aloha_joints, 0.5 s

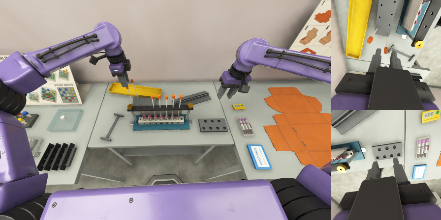R joints 140 57 41 108 -39 -95 66, 478 -296 222, 0 0 -100, 0 -100 0, 37. L joints 110 34 75 81 -39 -108 -12, 572 171 236, 0 0 -100, -100 2 0, 25. Torso joints 805. Base. Head -3 56. Camera 121 -3 649, 56 -3 -83, -5 -100 0
[1.921, 0.597, 1.307, 1.417, -0.678, -1.890, -0.209, 0.26, 2.447, 0.992, 0.720, 1.889, -0.678, -1.654, 1.158, 0.39, 0.805, 0.000, 0.000, 0.000, -0.048, 0.979]

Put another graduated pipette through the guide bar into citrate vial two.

[1.883, 0.613, 1.290, 1.455, -0.739, -1.822, -0.223, 0.26, 2.447, 0.992, 0.720, 1.889, -0.678, -1.654, 1.158, 0.39, 0.805, 0.000, 0.000, 0.000, -0.047, 0.978]
